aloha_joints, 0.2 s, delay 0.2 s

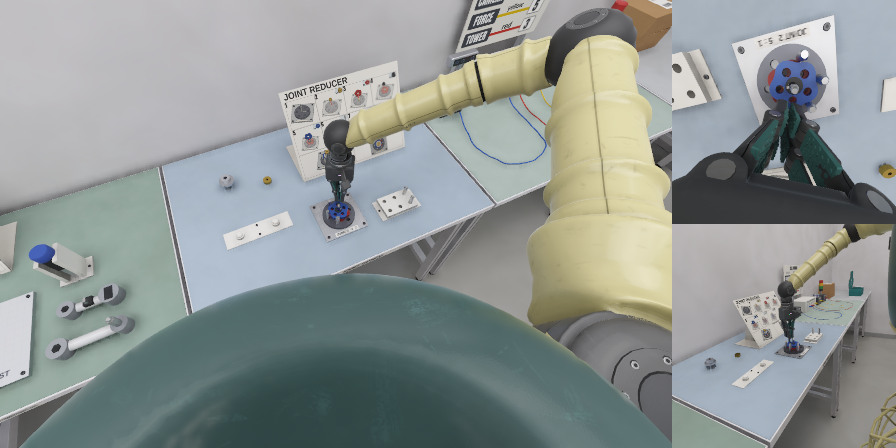R joints 94 37 54 106 83 57 -92, 672 -144 82, 0 -1 -100, 29 96 -1, 4. Torso joints 840. Base. Head -12 60. Camera 116 -15 852, 50 -10 -86, -21 -98 0
[1.644, 0.640, 0.944, 1.856, 1.454, 1.003, -1.611, 0.03, 0.840, 0.000, 0.000, 0.000, -0.207, 1.039]

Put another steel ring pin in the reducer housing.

[1.644, 0.642, 0.943, 1.856, 1.454, 1.002, -1.613, 0.00, 0.840, 0.000, 0.000, 0.000, -0.208, 1.038]
